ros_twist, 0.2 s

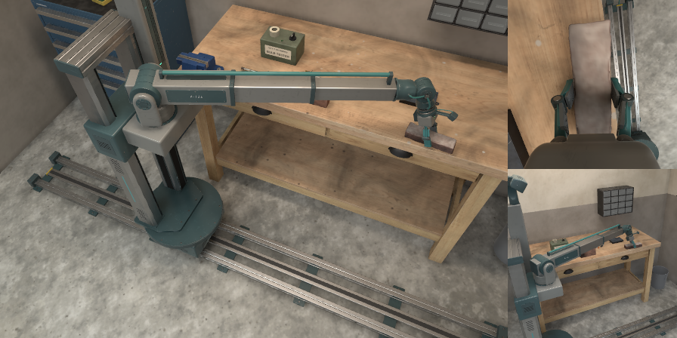R 1046 377 23, 38 -4 -93, -12 -99 0, 57. Base. Camera 953 -862 1291, -30 52 -80, 90 44 -5

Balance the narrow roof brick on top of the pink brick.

twist: {linear: {x: -0.001, y: 0.000, z: 0.076}, angular: {x: 0.00, y: 0.00, z: 0.00}}
gripper: {position: 0.039}
cmd_vel: {linear: {x: 0.000, y: 0.000}, angular: {z: 0.00}}
